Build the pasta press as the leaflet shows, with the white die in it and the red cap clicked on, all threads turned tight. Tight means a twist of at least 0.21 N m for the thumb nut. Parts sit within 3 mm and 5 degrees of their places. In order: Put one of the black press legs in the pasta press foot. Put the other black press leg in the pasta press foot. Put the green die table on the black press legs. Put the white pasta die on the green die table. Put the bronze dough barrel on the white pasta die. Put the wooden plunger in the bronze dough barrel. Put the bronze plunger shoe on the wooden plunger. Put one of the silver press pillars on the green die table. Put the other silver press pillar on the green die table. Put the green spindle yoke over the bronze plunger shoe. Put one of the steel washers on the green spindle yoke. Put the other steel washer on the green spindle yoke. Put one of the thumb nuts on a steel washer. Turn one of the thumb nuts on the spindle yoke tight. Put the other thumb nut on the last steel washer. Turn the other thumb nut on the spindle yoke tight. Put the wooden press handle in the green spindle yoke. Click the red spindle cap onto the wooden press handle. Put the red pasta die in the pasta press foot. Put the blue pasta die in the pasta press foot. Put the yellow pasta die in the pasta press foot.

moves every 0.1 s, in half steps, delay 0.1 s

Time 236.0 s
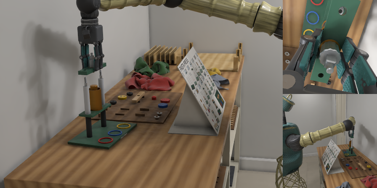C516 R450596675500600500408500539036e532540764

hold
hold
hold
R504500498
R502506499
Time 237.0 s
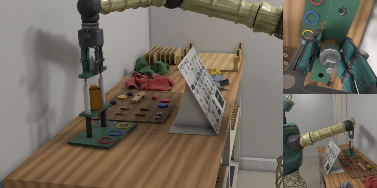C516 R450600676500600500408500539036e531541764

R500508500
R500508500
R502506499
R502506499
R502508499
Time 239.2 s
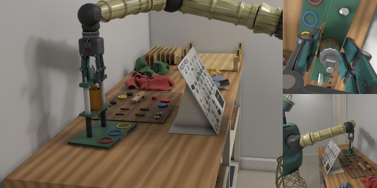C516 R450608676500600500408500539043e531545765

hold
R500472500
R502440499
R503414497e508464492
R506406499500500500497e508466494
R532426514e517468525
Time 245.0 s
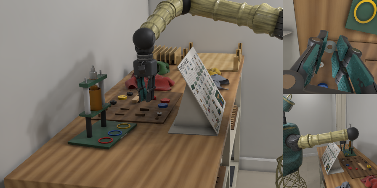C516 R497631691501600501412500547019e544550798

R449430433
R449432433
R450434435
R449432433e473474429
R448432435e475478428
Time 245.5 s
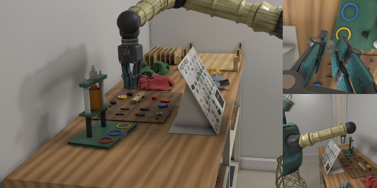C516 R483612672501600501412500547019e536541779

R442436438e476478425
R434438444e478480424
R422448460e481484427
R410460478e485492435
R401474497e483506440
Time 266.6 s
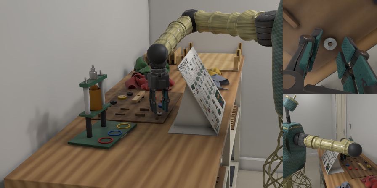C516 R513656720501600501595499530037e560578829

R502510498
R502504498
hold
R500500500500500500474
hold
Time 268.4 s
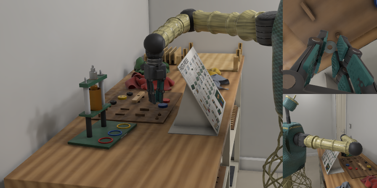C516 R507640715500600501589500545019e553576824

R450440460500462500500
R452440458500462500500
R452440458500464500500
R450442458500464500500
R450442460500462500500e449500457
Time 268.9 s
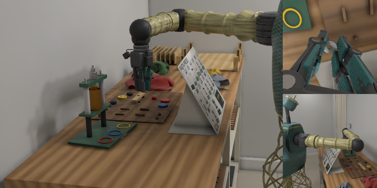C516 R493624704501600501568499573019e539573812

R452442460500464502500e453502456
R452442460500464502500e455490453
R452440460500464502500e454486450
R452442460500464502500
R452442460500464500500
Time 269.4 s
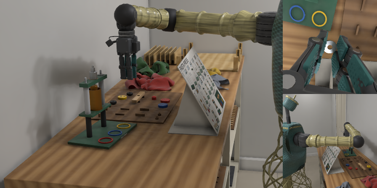C516 R480608693500600500539499592019e527571799

R452442460500464500500
R452444458500462502500
R452446458500462502500e466462447
R452452458500464502500e472444450
R452458460500464502500e477446453
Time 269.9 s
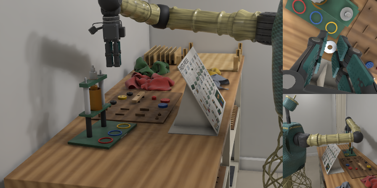C516 R467593681501600501504499600019e517561784

R452468460500464502500e479450453
R452478460500464502500e479460451
R452488460500464502500
R452500460500462502500
R452512460500462502500
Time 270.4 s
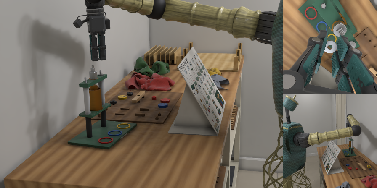C516 R453586670501600501470499595019e512553770

R452524462498466500500e477510453
R464540468498474500500e481522465
R476554480500482502500e488522480
R490544492500490502500e495518495
R497520496
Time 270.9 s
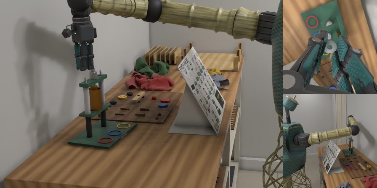C516 R443596662501600502447499585019e508556761

R502506500
hold
hold
hold
R502502498
R503506495
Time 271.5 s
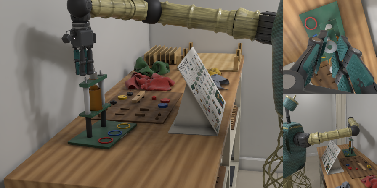C516 R443598662500600501446499584019e508557762

R503508495
R504508497500500502500
R504508497
R504508497
R502508498
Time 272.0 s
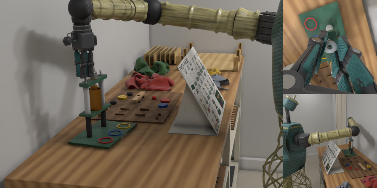C516 R444600662500600501446499584019e508558762

R500508500
R500508500
R502510500
R502510500
R502508498
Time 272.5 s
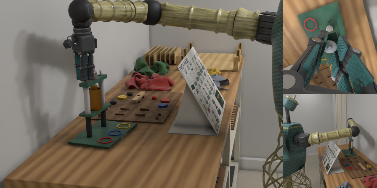C516 R444603662500600501446499584019e508558762

R502508498
R502510500
R500506500
R500502500
hold
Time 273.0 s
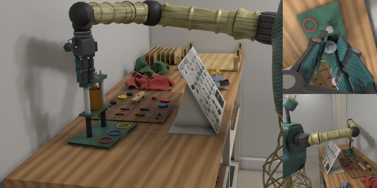C516 R444605662500600501446499584019e508559762

hold
R502498498500500500512
Re497508496
hold
hold
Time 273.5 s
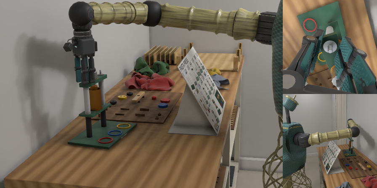C516 R444605661500600501446499584031e507560762

hold
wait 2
R502470500
R502440502500500500503
R505418513500496500500e504470501
R510416531500490500508e512474518
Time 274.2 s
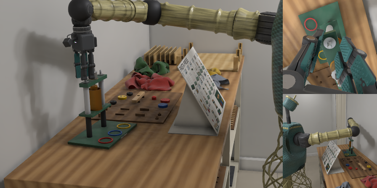C516 R444597662500600501446499584034e508556762

R514436563500478500500e523484547
R519466592500470500504e534500573
R522490606500466500500e540512584
R522506606502464500500e544518585
R521524600502466500500
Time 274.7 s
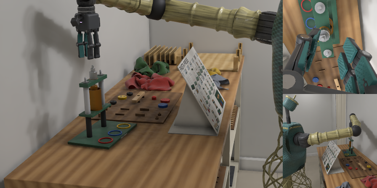C516 R448585683499600500427499569043e517556781

R522542596502468498500
R521554590502470498500
R518562584500472500500
R515566583500472500500e548538564
R517566582500472500500
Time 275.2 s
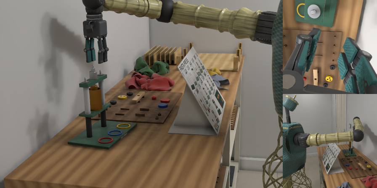C516 R452599709499600501411499545043e529563801

R517568582500472500500
R519566582502474500500
R519566580502474500500
R517566580500472500500
R517566582500472500500
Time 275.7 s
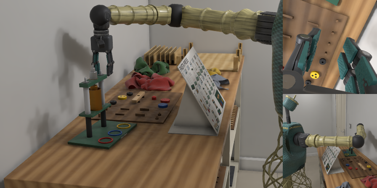C516 R456618731500600501402500520043e543570816

R517564580500474500500
R519564580500474500500
R517566580502472500500
R517564580502472500500
R518564576500474500500
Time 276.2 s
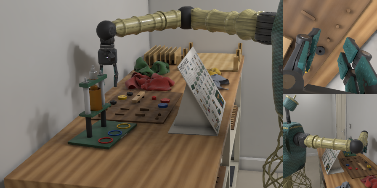C516 R460636754500600501400500493043e557574827

R516560562500480500500
R510550543500486502500
R504534522
R503516504502498500500
R503504495
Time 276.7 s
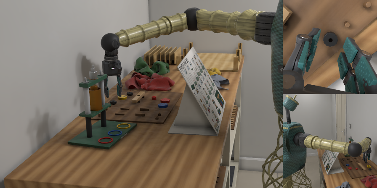C516 R462650768500600500402500479043e562575830

hold
hold
hold
hold
hold
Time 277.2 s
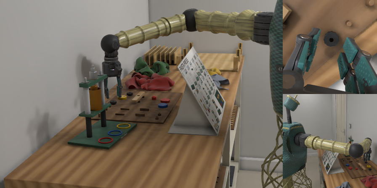C516 R462651768500600501402501479043e562575830

R505498493
R504498491
R503498493
R501500496
hold
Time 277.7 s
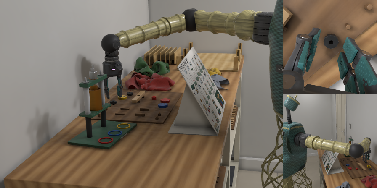C516 R462650766500600501402500479043e562575830

hold
R496518503498500500500
R495532505
R496536503
R498530502
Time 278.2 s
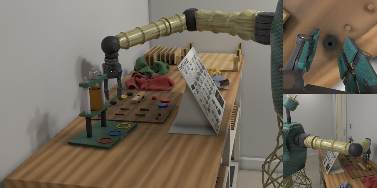C516 R462654767500600501402500479043e561576830

R500522502
R500514502
R500508500
hold
hold
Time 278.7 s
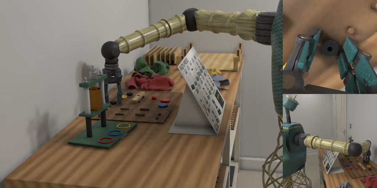C516 R462658767500600500402500479043e561576829

R500498500500500500475
hold
R502498498
hold
hold
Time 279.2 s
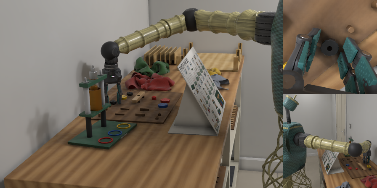C516 R461658767500600500402500479043e561576829

hold
hold
hold
hold
hold
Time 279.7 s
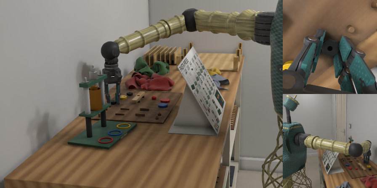C516 R461658767500600500402500479028e561576829

hold
R502500498
R500500500
hold
R502500500
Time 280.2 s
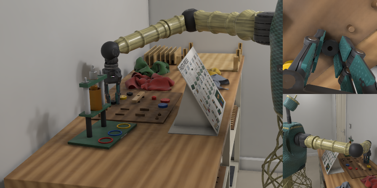C516 R461658767500600500402500479028e561576829

hold
hold
R502482498
R501462496
R497438482500494500500
R495422464500488500500
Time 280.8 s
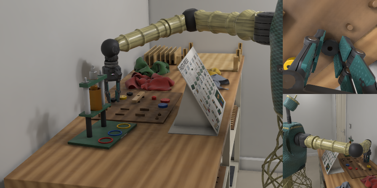C516 R461653767500600500402500479028e562575830

R491420439500480500500
R487428421502474500500e456496473
R484432413502470498500e447496469
R484432412500470498500e447492467
R486430411500470500500e451486464
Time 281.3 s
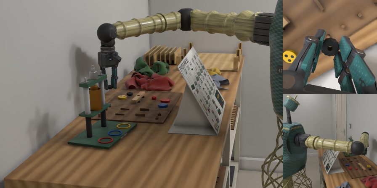C516 R458632749500600500409500457028e550573822

R486432413500470500500e450488462
R484432413500470500500
R482434416500470500500
R483432418500470500500
R483434420500470500500
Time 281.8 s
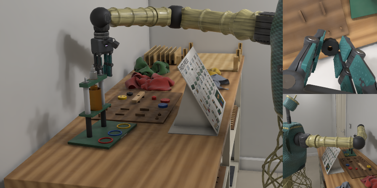C516 R455613725500600501425501434028e536567809

R481436422500470500500
R480434424498470500500
R482434422498470500500e452476440
R484432413500470500500e451476434
R486438405502468500500e450474426
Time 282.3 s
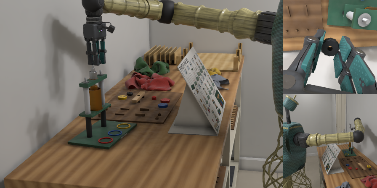C516 R450594703501600500447500415028e523560792

R486448401500466502500e454474425
R483470397500464502500e455478421
R479488396500464500500e460464418
R479510396500464500500e465468419
R482524402498466502500e468492429
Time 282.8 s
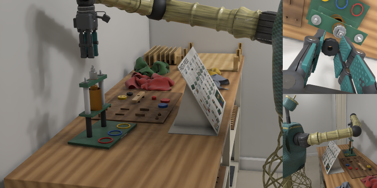C516 R446585675501600501478501402028e511552769

R488542427498474502500
R492554457498484502500
R495544485498494500500
R499524496
R502508500
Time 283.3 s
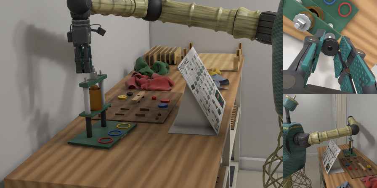C516 R443596661501600501495501400028e508554761

hold
hold
hold
hold
hold
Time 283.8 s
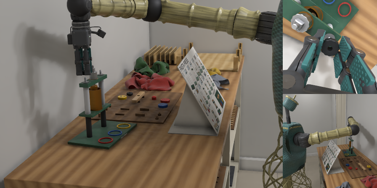C516 R443597661500600501495501400028e508554761

R502498500
hold
hold
R500500500
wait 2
R502500500
R502506500
R502508500502502502500
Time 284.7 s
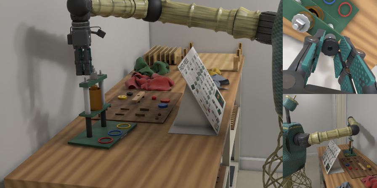C516 R443597662500600501495501400028e508555762

R502508500502506502500
R502506498500514500500
R502508498500524500500e498508498
R502508500500532500500e498506498
R502508500500536500500e500504502
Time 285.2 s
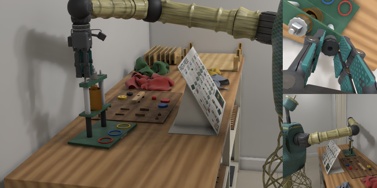C516 R444600662500600502481501402028e508556762

R502504500500538500500e500502502
R502506500500538500500
R500508500500538500500
R500508500500538500500
R500506500500534502500e500504502
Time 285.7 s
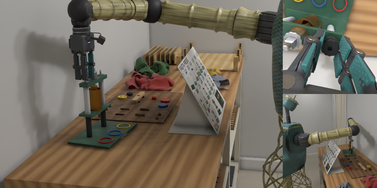C516 R444602662500600501447501415028e508555762

R500504500500530502500
R500498500500490500500
hold
hold
hold
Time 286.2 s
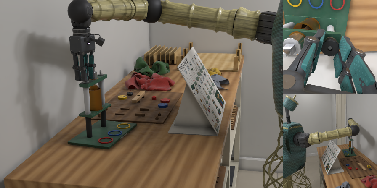C516 R444602662500600502443501418028e508555762

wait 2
R502498500500542500504
R502500500500586500500e503494504
R502500502500602500500
R502498502500602500500e503498506
R502498502500602502500
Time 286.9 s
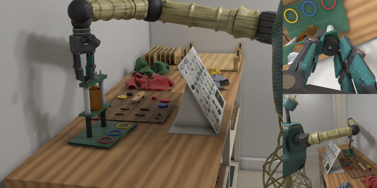C516 R444602662501600501406501466028e508554762

R502498502500604502500e503494504
R502500500500604502500
R502500500500602502500e503494504
R502500500500602502500
R502500500502604502500e500498498
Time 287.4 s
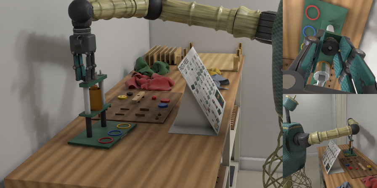C516 R444602662500600501419500558028e509552763

R502500500502604502500
R502500500502602500500e502492500
R502500500502602500500
R502500500502602502500e502492500
R502500500502604502500
